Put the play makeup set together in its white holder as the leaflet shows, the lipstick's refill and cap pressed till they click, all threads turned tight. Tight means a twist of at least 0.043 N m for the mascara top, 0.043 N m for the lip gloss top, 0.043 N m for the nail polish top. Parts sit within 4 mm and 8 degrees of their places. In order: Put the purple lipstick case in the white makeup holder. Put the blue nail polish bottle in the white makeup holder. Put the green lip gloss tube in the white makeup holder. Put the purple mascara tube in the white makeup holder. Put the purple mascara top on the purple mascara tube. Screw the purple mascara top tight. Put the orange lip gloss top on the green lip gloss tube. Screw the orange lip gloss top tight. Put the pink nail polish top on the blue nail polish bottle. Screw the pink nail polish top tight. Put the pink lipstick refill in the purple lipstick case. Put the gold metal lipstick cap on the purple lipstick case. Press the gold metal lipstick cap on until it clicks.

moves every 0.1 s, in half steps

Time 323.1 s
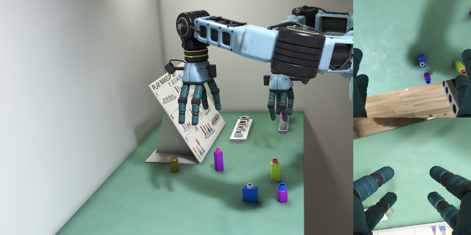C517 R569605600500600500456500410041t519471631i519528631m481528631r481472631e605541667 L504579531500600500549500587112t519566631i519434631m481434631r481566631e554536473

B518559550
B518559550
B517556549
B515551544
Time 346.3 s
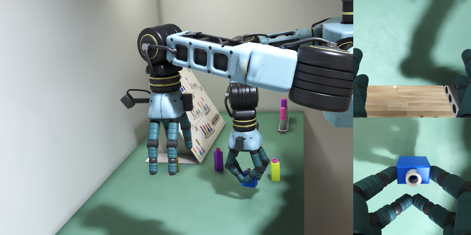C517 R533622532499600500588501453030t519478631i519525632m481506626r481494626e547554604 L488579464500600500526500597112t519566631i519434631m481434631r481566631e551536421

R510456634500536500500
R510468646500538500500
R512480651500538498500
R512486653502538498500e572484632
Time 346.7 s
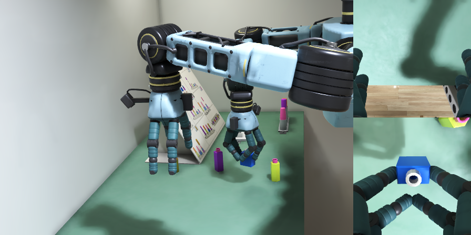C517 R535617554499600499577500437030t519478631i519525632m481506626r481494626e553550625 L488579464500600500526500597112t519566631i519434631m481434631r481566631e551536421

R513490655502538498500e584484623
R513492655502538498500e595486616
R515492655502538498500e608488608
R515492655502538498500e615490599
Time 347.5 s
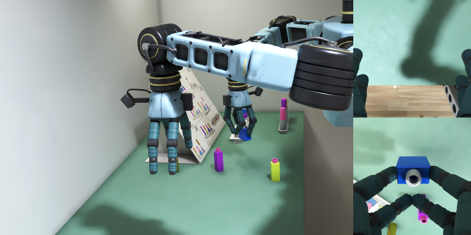C517 R538615603499600499545499411030t519478631i519524632m481506626r481494626e588547657 L488579464500600500526500597112t519566631i519434631m481434631r481566631e551536421

R515492657502538498500
R515492657502540498500
R515492657502540498500
R517494657502538500500
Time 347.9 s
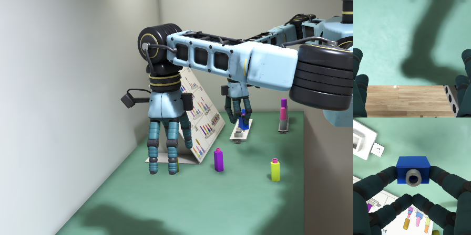C517 R540613627500600499526499403030t519478631i519524632m481506626r481494626e607548662 L489579464500600500526500597112t519566631i519434631m481434631r481566631e551536421

R517494657502538500500
R517494657502538500500
R517496657502538500500
R519500657502538498500
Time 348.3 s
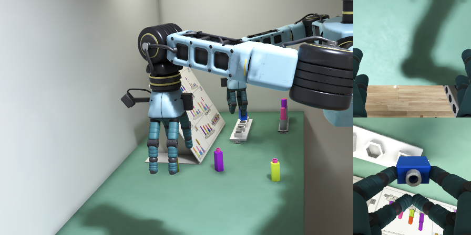C517 R543613652499600499505499400030t519478631i519524632m481506626r481494626e618548663 L489579464500600500526500597112t519566631i519434631m481434631r481566631e551536421

R519508657502538498500
R517516653502538500500
R517532637502536500500
R514546613502532500500
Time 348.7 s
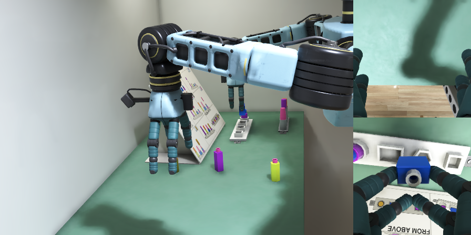C517 R545616675500600499485499401030t519478631i519524632m481506626r481494626e621549662 L489578464500600500526500597112t519566631i519434631m481434631r481566631e551536421

R511552578502526500500
R508548547502518500500
R505534523502512500500
hold
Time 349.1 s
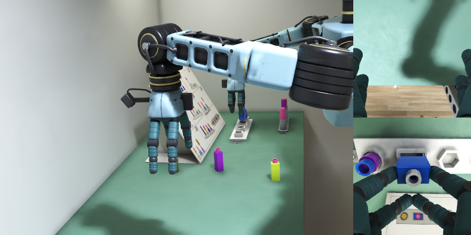C517 R546623683500600499475499403030t519478631i519525632m481506626r481494626e619550662 L488579464500600500526500597112t519566631i519434631m481434631r481566631e551536421

hold
R502500500502500500500
hold
hold
R502504498
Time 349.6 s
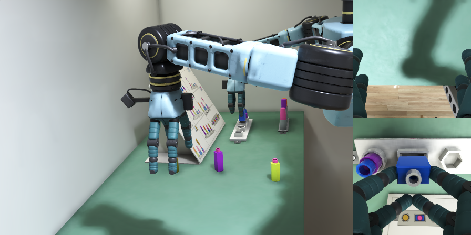C517 R546623683500600500475500403030t519478631i519525632m481506626r481494626e618550662 L489579464500600500526500597112t519566631i519434631m481434631r481566631e551536421

R502512498498500502500
R502524498
R502532500
R502532500
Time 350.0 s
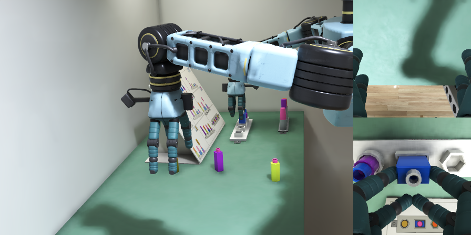C517 R546627683499600499475499403030t519478631i519525632m481506626r481494626e618550662 L489578464500600500526500597112t519566631i519434631m481434631r481566631e551536421

R502528500
hold
hold
hold
hold
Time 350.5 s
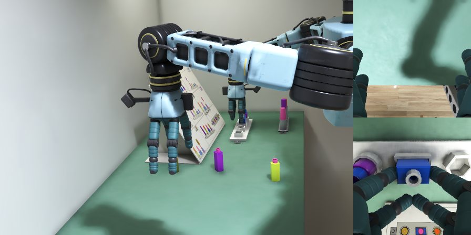C517 R546630683499600499475499403030t519478631i519525632m481507626r481493626e617551662 L489579464500600500526500597112t519566631i519434631m481434631r481566631e551536421

Rt500510497i500482494m500498499r500502499
R502498498t500503500i500494499m500499500r500501500
R502488498t500499500i500501500m500501500r500499500
R502474496t500497500i500503500m500503500r500497500
R502448486500502500500t500495499i500505499m500505500r500495500
R502428470t500490499i500509499m500517503r500483503
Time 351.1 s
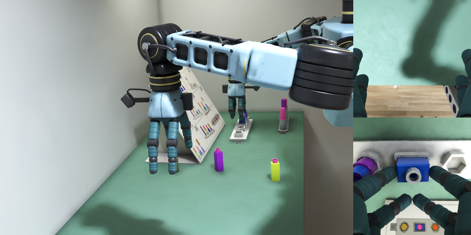C517 R546627682499600499475499403037t519474631i519528632m481509626r481491626e618551662 L488579464500600500526500597112t519566631i519434631m481434631r481566631e551536421

R505420440500506500500t500493500i500506500m500519504r500481504
R507428408500506500500t500497501i500501500m500516504r500484504
R508444382500508500500m500510502r500490502
R510462368500508498500t500501500
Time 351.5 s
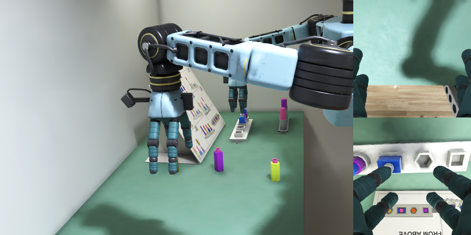C517 R547615670499600500472499404048t519468631i519532631m481527631r481473630e623549662 L489578464500600500526500597112t519566631i519434631m481434631r481566631e551536421

R511476360498508498500m500503501r500497501
R511484358498508498500
R512490356498506500500
R512492354498506500500m500501500r500499500
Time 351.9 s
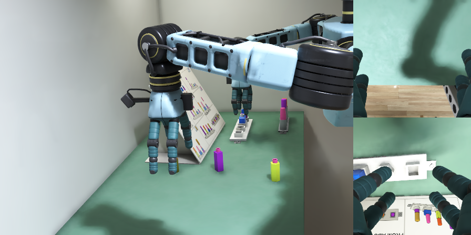C517 R548612649499600500468500405047t519469631i519532631m481530631r481470631e623549662 L488579464500600500526500597112t519566631i519434631m481434631r481566631e551536421

R512494354498508500500e459494503 Le500500502
R512494354498508500500e445492503
R512494356498508500500e431490502
R512494356498508500500e418488496
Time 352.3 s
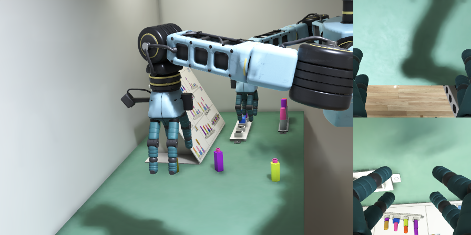C517 R549611626499600501464500407046t519469631i519532631m481531631r481469631e616548663 L489579464500600500526500597112t519566631i519434631m481434631r481566631e551536421

R514494355498508498500
R514492355
R514492355498506498500
R512494354498508500500
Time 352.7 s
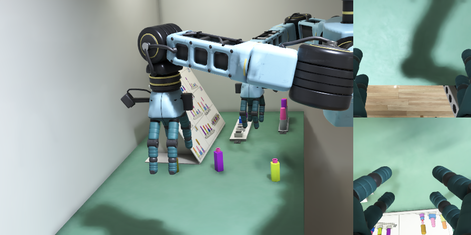C517 R550610606500600501461501408046t519469631i519531631m481531631r481469631e599546661 L488579464500600500526500597112t519566631i519434631m481434631r481566631e551536421

R512494354498508500500
R514498355498508500500e359492430
R514502355498508500500e360494412
R514510357498508500500e367500399
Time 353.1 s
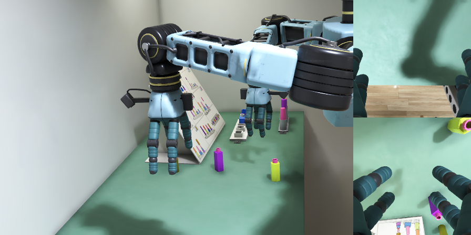C517 R551609581500600501456501410046t519469631i519531631m481531631r481469631e577545651 L488579464500600500526500597112t519566631i519434631m481434631r481566631e551536421

R512526372
R511540393498506500500
R509548427
R507544457
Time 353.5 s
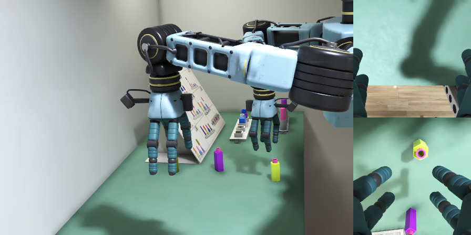C517 R552614563500600502453501412046t519469631i519531631m481531631r481469631e561547637 L488579464500600500526500597112t519566631i519434631m481434631r481566631e551536421

R506532481
hold
hold
R502502498
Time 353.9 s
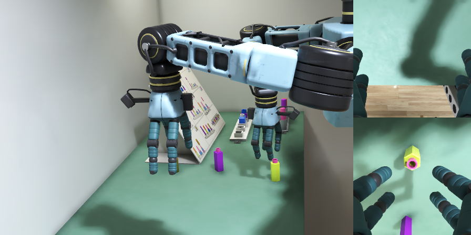C517 R553618560500600501453501412046t519469631i519531631m481531631r481469631e559550635 L488579464500600500526500597112t519566631i519434631m481434631r481566631e551536421

hold
hold
R504512502498502500500
R504526502
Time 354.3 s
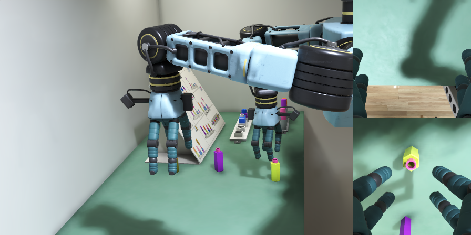C517 R553619560500600500453500412046t519469631i519531631m481531631r481469631e559550635 L488579464500600500526500597112t519566631i519434631m481434631r481566631e551536421

R504538502
R504544502
R504540502
R504532502
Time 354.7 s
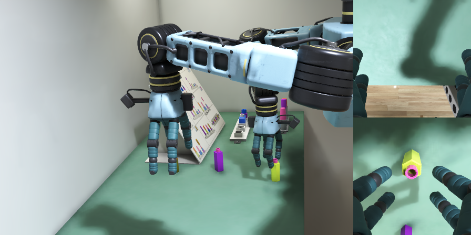C517 R553625560500600500452500412046t519469631i519531631m481531631r481469631e559554635 L488579464500600500526500597112t519566631i519434631m481434631r481566631e551536421

hold
hold
hold
R502500500
R502500500
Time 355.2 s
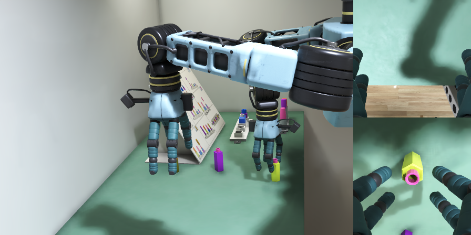C517 R553627560500600500452500412046t519469631i519531631m481531631r481469631e559555634 L488579464500600500526500597112t519566631i519434631m481434631r481566631e551536421

hold
Rt500506500i500494500m500494500r500506500
R502502502500502502500t500512500i500488500m500488500r500512500
Rt500512500i500488500m500488500r500512500
Rt500512500i500487500m500487500r500513500
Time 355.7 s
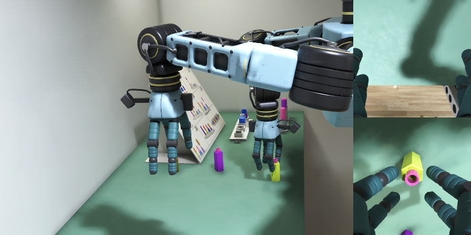C517 R553628560500600500452500413027t519479631i519522631m481522631r481478631e559555634 L488579464500600500526500597112t519566631i519434631m481434631r481566631e551536421

Rt500504500i500496500m500496500r500504500
Rt500504499i500493498m500493498r500507498
R502500500t500507497i500487495m500489496r500511496
Rt500510496i500483493m500486494r500514494
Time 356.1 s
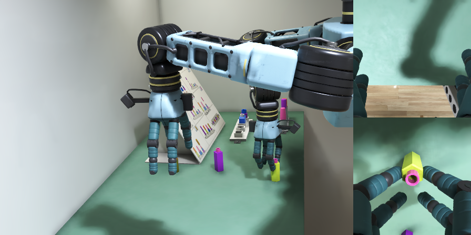C517 R553628560499600500451500413018t519483631i519518631m481513630r481487630e560555634 L488579464500600500526500597112t519566631i519434631m481434631r481566631e551536421

hold
Rt500511496i500483493m500492496r500508496
Rm500494498r500506498
R504488500i500484494
R503474504500498500500
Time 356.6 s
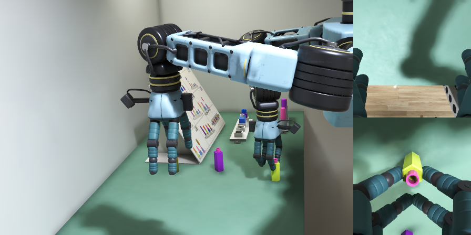C517 R553628560500600500451500413016t519485630i519517631m481506627r481494627e559555634 L488579464500600500526500597112t519566631i519434631m481434631r481566631e551536421

R500454520500492500500
R497440544500486500500e531456544
R492440580500480500500
R489448609500476500500
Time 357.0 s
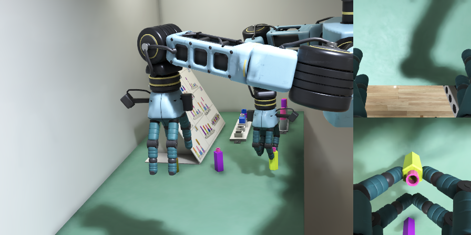C517 R552620566499600500457499410016t519485630i519517631m481506628r481494628e564550640 L488579464500600500526500597112t519566631i519434631m481434631r481566631e551536421

R488464632500474500500
R487476641500472500500
R486484645502472500500
R486488647502472500500
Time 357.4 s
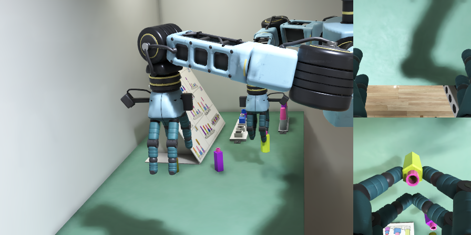C517 R550615587499600499470499404016t519485630i519517631m481506628r481494628e583546655 L488579464500600500526500597112t519566631i519434631m481434631r481566631e551536421

R486490647502472500500
R488492650502470500500
R488492650502470500500
R488492650502472498500
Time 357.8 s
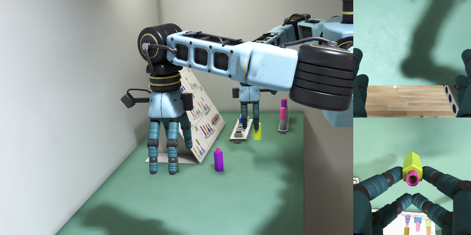C517 R548613610499600499486499401016t519485630i519517631m481506628r481494628e604547662 L489579464500600500526500597112t519566631i519434631m481434631r481566631e551536421

R488492650502472498500
R488490650502472500500
R488492650502472500500
R488492648502472500500
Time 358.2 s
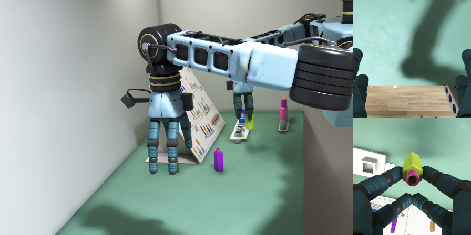C517 R545612633500600499501499400016t519485630i519517631m481506628r481494628e616548663 L488579464500600500526500597112t519566631i519434631m481434631r481566631e551536421

R488498648504472500500
R488504646504472500500
R492520632502472500500
R494534614502476500500
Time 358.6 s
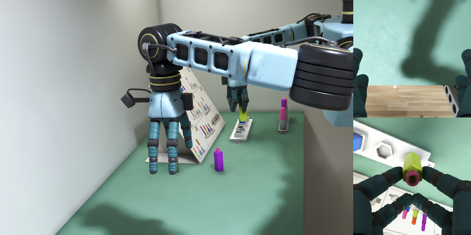C517 R543612655500600499517499401016t519485630i519517631m481506628r481494628e620548662 L489579464500600500526500597112t519566631i519434631m481434631r481566631e551536421

R496542580502482500500
R498542548504486500500
R499530522
hold
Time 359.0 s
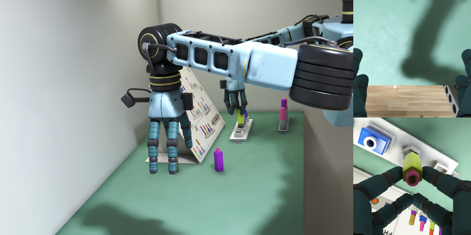C517 R543618666500600499526499403016t519485630i519517631m481506628r481494628e618549662 L488579464500600500526500597112t519566631i519434631m481434631r481566631e551536421

R502506502
hold
hold
hold
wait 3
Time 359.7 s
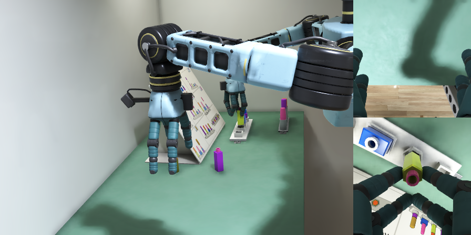C517 R543619666500600500526500403016t519485630i519517631m481506628r481494628e618549662 L489579464500600500526500597112t519566631i519434631m481434631r481566631e551536421

R500500496
hold
hold
R502498498
R502498500
